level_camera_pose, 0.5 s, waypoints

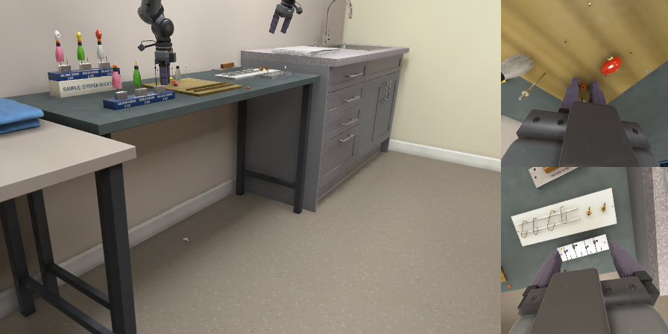R 140 57 2113, -27 94 21, 61 0 80, 94. L -341 256 1659, 1 100 0, -8 0 -100, 24. Base. Camera 1099, 1 35 94, 100 -3 0
R535514778473594521561500580094 L415564665501600500492500400024 B500500500

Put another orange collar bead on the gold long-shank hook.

L415564665501600500492500400010
